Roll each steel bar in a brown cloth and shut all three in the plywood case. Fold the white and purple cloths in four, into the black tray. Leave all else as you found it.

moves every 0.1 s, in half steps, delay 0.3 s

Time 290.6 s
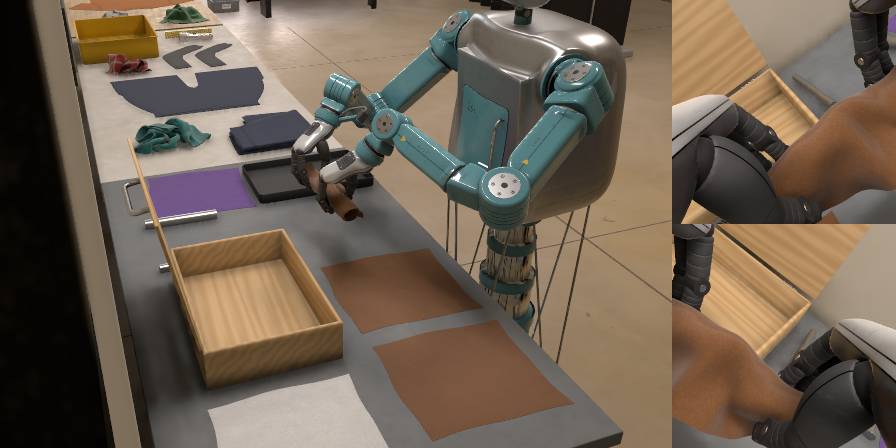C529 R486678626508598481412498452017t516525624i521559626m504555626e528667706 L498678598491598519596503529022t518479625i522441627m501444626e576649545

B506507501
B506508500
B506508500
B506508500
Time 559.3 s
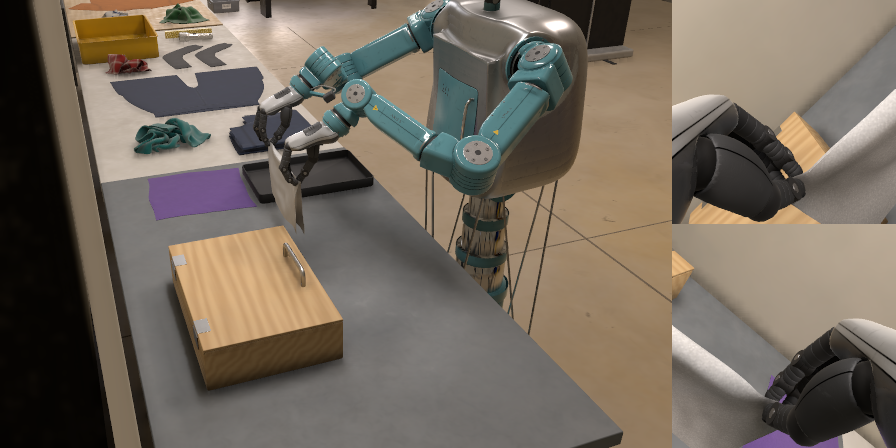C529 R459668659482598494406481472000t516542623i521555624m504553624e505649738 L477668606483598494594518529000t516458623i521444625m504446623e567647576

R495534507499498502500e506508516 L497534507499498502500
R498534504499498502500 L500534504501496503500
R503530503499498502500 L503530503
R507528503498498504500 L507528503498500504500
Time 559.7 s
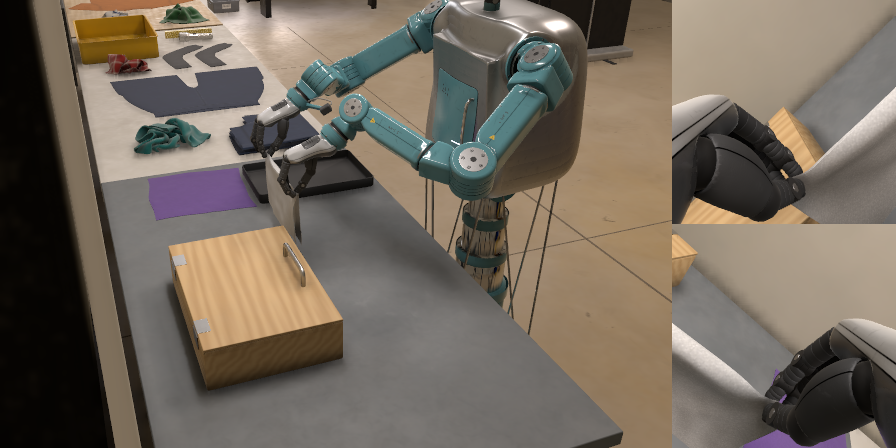C529 R457675661481598494407480470000t516542623i521555624m504553624e506652741 L476675608481598493593520530000t516458623i521444625m504446623e567650578

R511524505 L511524505
R516522504498500504500 L516524504498500504500e513508495
R519522506 L517522507
R520524509498500504500 L521522507498500504500
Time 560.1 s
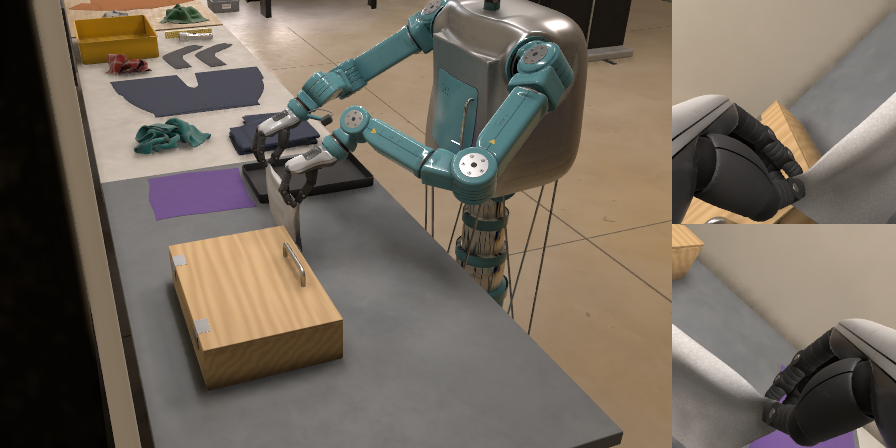C529 R458683662479598493408478469000t516542623i521555624m504553624e509655744 L477683609479597493592522532000t516458623i521444625m504446623e570654579

R522526509500500506500 L523526507498500506500
R525526508499500508500 L527526509497500507500
R528526510497500507500 L528528510497500507500
R532528511497500507500 L530528511497500507500
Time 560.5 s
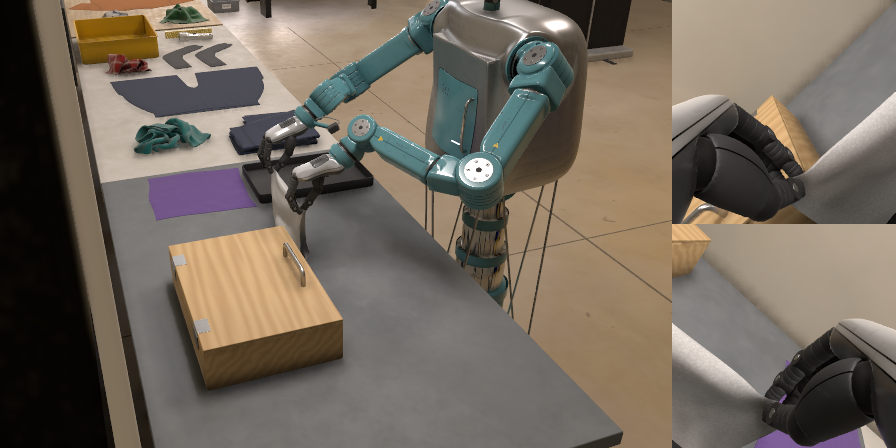C529 R461688664477597492408475469000t516542623i521555624m504553624e511659747 L481688611476597492592525531000t516458623i521444625m504446623e574657578

R534528512496500509500 L533528514499500508500
R534528512496500509500e519518521 L536528513498500510500
R534528512498500510500 L534528512496500509500
R534528512499500508500 L532528511496500509500
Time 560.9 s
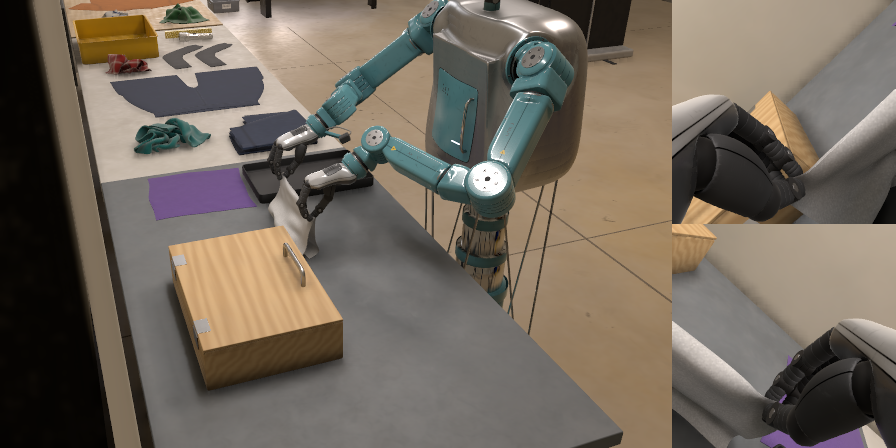C529 R468693666471595490410469470000t516542623i521555624m504553624e516664752 L487693613471595490590531531000t516458623i521444625m504446623e580661578

R534528512497500507500 L532526511496500509500
R532526511496500509500 L532526511496500509500
R532526511497500512500 L532528511496500509500e528512501
R532528511498500510500 L532528511498500510500
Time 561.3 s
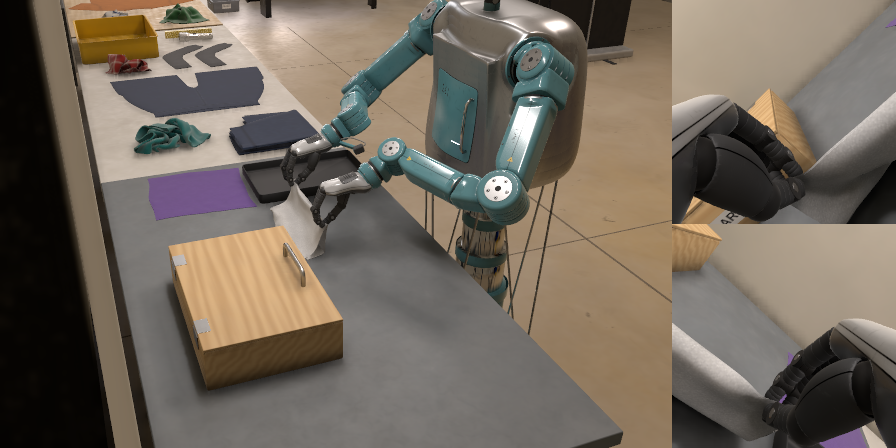C529 R474698668465593488412463470000t516542623i521555624m504553624e519667755 L493698615465593488588537530000t516457623i521444625m504446623e586665578

R532528511496500509500 L532526511498500510500
R530526511496500509500 L532526511496500509500
R528524510498500510500e520512510 L528524510496500509500
R526520511498500510500e518510510 L527522509496500509500
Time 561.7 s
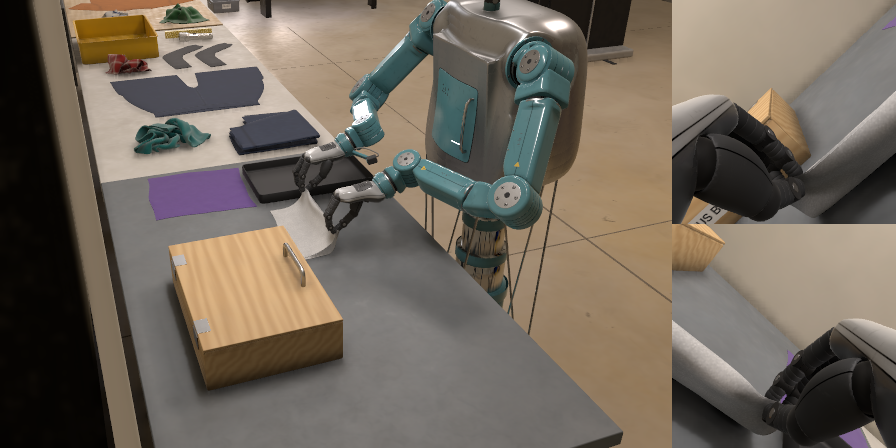C529 R480704671458590486415456471000t516542623i521555624m504553624e525671758 L500704618458590486585544529000t516457623i521444625m504446623e592668579

R524518510496500509500e518508510 L525518508496500509500
R525516508497500507500 L523516507497500507500
R521516507498500506500 L521514507498500506500
R521514507498500506500 L520514509498500506500
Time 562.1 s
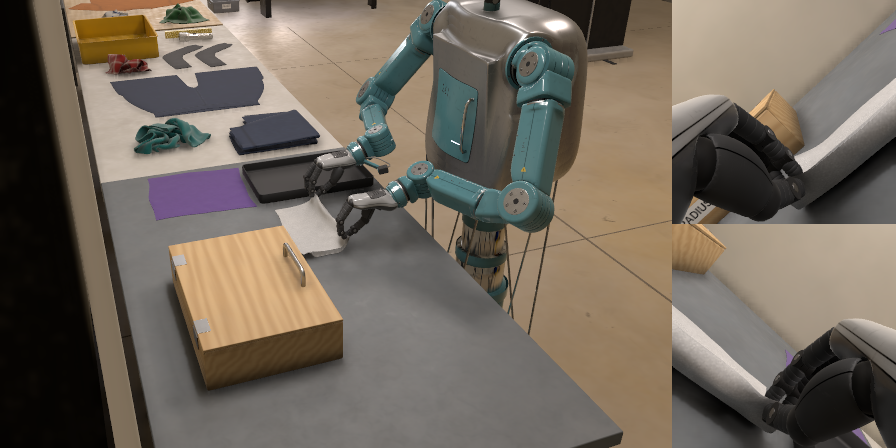C529 R487709673451586483419449472000t516542623i521555624m504553624e531674762 L506709620451586483581551528000t516457623i521444625m504446623e599672581

R518512508498500506500 L518512508500500506500
R517508507500500506500 L517508507500500506500
R509504504 L511504505
L504502502
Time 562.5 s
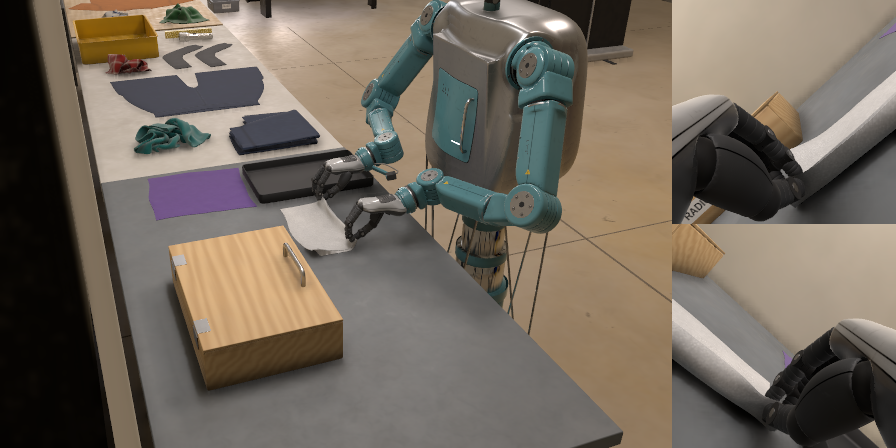C529 R492712674447583482421444473000t516542623i521555624m504553624e535675763 L511712622448583482579556527000t516457623i521444625m504446623e603673582

R500502500
hold
L500500500
hold
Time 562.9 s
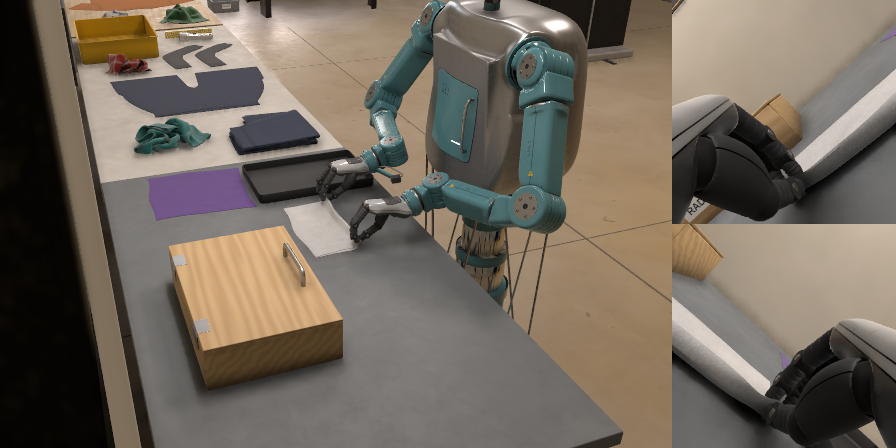C529 R493713675446582482423443473000t516542623i521555624m504553624e535676764 L512713622446582482577557527000t516457623i521444625m504446623e604674582

hold
Rt501512496i499491497 Lt501489496i500509497m500501500
R500498500t500504499i500496499m500501500 Lt500497499i500504499m500498501
R502498501t500494501i500503500m500507501 L503498499t500507501i500498500m500494502
R504496502t500493501i500504500m500506501 L504496500t499509502i500497501
R506496502t500487501i500510500m500510501 L506496502t499514501i500491500m500492501
R507496503t500494501i500504501m500503501 L506496502t500506501i500496501m500497501
R511496505t500492500i500507500m500507500 L509496504t500507500i500493500m500494500
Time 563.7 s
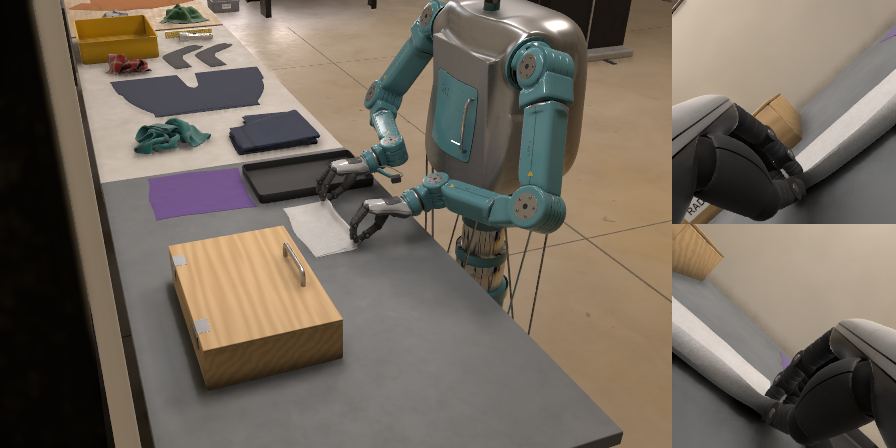C529 R493713675446582482423443473000t515541623i521556625m504555624e536676764 L513713622446582482577557527000t516459623i521443625m504444624e605674582

R516496504t500497500i500502500m500503500 L516494504t500502500i500498500m500498500
R519494506t500494500i500506500m500506500 L521494507t500506500i500494500m500494500
R521490507t500498500i500502500m500502500 L521492507t500502500i500499500m500498500e506498496
R517484507500502496500t500495500i500505500m500504500 L517486507502500496500t500505500i500495500m500495500e500496494
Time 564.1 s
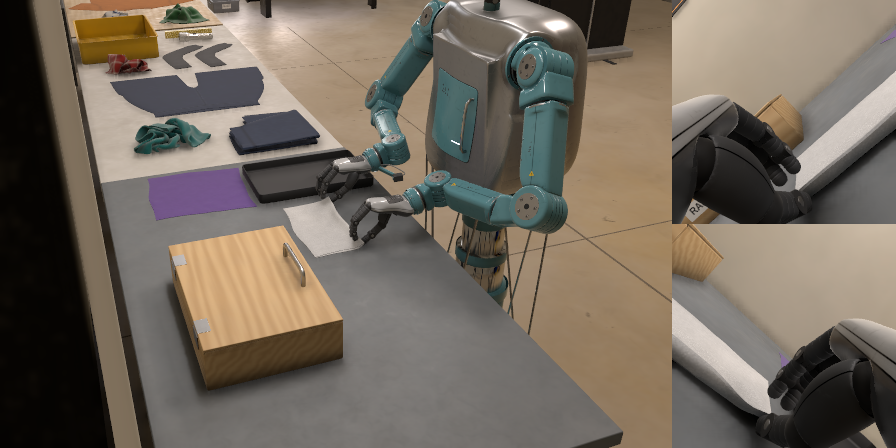C529 R495712676446582482423443473018t515530624i521563625m504563625e536676764 L514712623446582481577557527018t515470624i521437626m504437625e605674582

R513480505502502490500t500498500i500502500m500502500 L511478505502500490500t500502500i500498500m500498500e497494492
R509472504505500489500t500496500i500504500m500504500 L509472504503500488500t500504500i500496500m500496500e495492491
R507468503505500489500 L509468504505500489500
R504478502 L506478502
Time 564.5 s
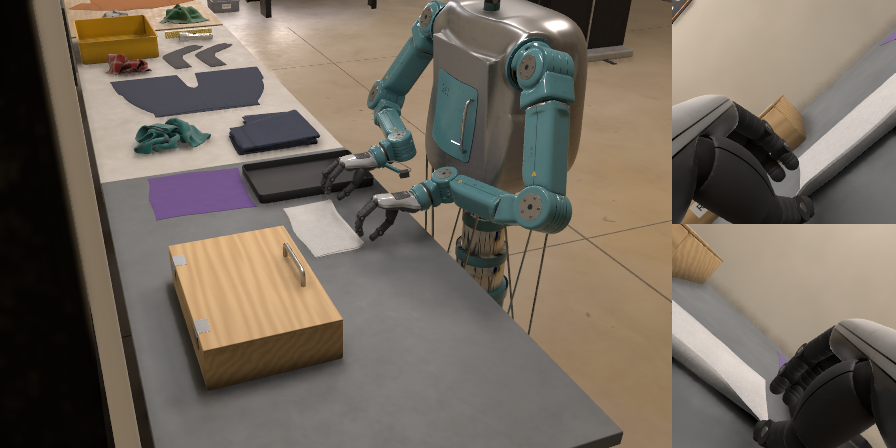C529 R499710677447583482422444474027t515526624i521568625m504568625e538676766 L518710624446582482578557527027t515474624i521432626m504432625e607673581

hold
hold
hold
R496486498504488495500e478482510 L491488496500510494500
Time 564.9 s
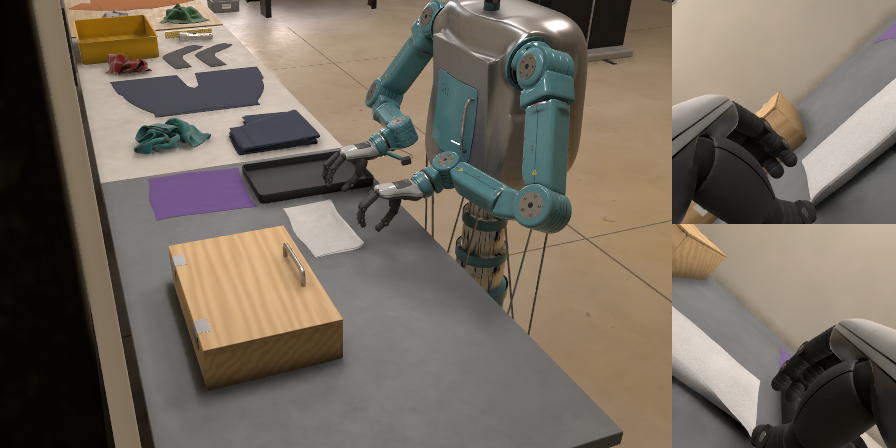C529 R501704678453587484418450473034t515522624i521572625m504572625e536675766 L520704625453587484582550528034t515477624i521429626m504428625e606672580

R493474495506476490500e463468521 L482474492501520487500
R492470494507472488500e461462525 L475468492502524486500
R492472492505472487500e465462522 L474470494502524486500
R492472492505472487500 L476474494502526486500
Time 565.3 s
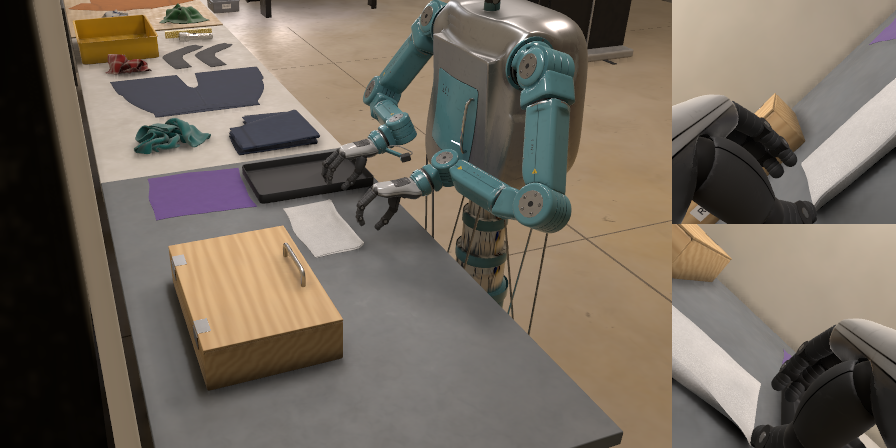C529 R500702678455588483419452467035t515522624i521572625m504572625e535674767 L519703625454588486585548524034t515478624i521428626m504428625e605671578

R493476491507472488500 L474476494504526486500
R491480490507474488500 L472480495504524486500
R491484490507474488500 L472484495502524486500
R492488488509470489500 L471488497499528487500
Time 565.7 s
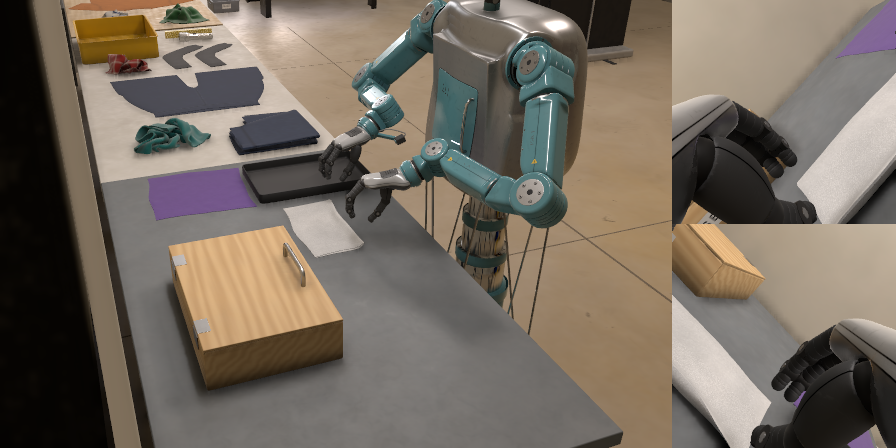C529 R499697676468592480423462448035t515522624i521572625m504572625e527666772 L514697624462593495592538508034t515478624i521428626m504428625e601662571

R494492484510466491500 L468492499498532488500
R495492481509466493500 L464492502498534490500
R494492478509466493500 L462492503498534490500
R494494478509466493500 L458494506496534488500
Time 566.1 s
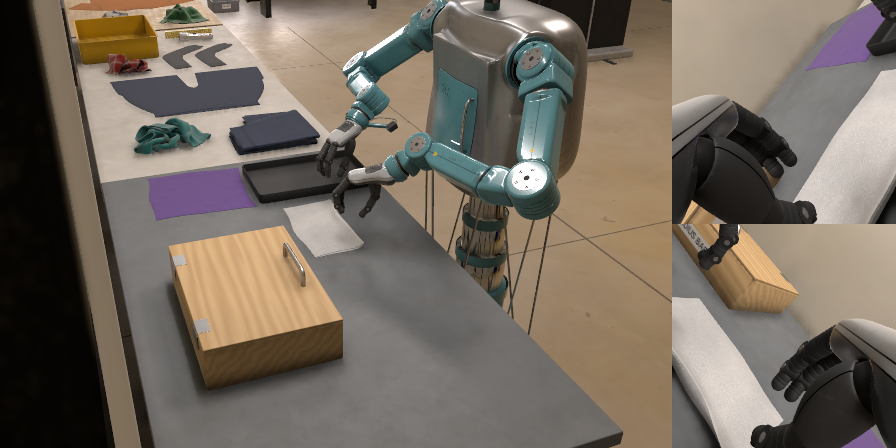C529 R498694673479596480434472431035t515522624i521572625m504572625e520658774 L508694623472596502595528490034t515478624i521428626m504428625e595654566

R496494474509466493500e465460481 L458494508496534488500
R496494472509466495500e465460475 L459494511498534488500
R496496472509466495500 L462496512498534490500
R496498472509468493500 L466496514496534490500e444462514
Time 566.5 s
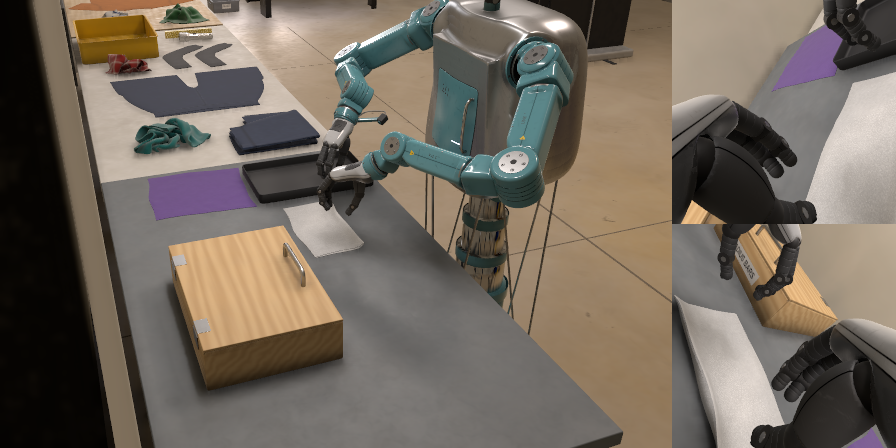C529 R498693669489598483452480414035t515522624i521572625m504572625e513651772 L500693624480598505592520465034t515478624i521428626m504428625e587646564

R498498473509468493500 L468498515496532490500e447466519
R500500474508468497500 L470500515497532492500
R501502472505470498500 L473504517496530494500
R503508473504470500500 L477508519495530496500
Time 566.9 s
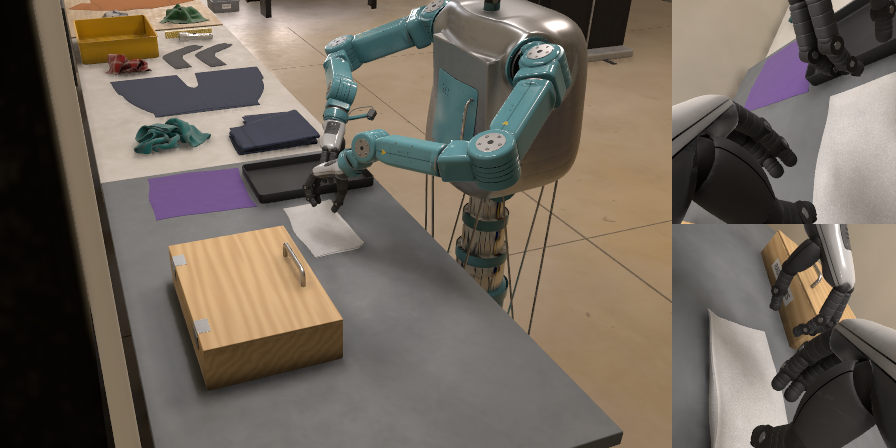C529 R497692662497599489477489403035t515522624i521572625m504572625e505642764 L491692627491599506580511441034t515478624i521428626m504428625e572636567

R502514475504470500500 L476514520496530498500
R502520475506470500500 L476518520496530498500
R503522471506470500500 L477522523496530498500
R505526472506470500500 L479526524495530496500
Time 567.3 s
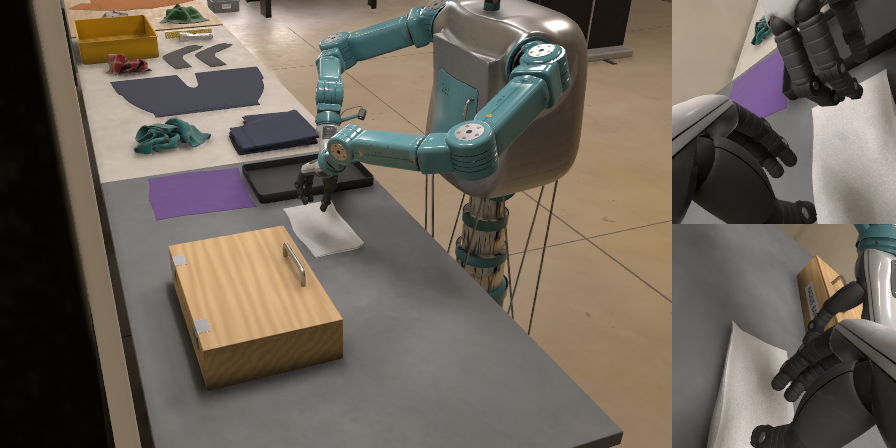C529 R498693657499600492496492400035t515522624i521572625m504572625e502639758 L487693631495600505567507426034t515478624i521428626m504428625e565635572

R505528472504470502500 L479528524494530498500
R505530472504470502500 L480530526494530498500
R505528474504472500500 L485530526496528498500
R503518482504482502500 L490518518498518499500
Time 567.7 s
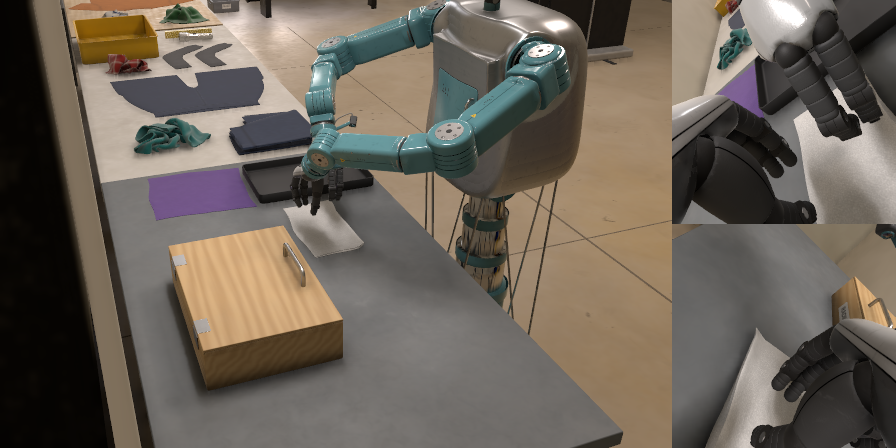C529 R498699651500600497521497402035t515522624i521572625m504572625e501640745 L481699636498600502547503412034t515478624i521428626m504428625e555639584

hold
L500500500
hold
hold
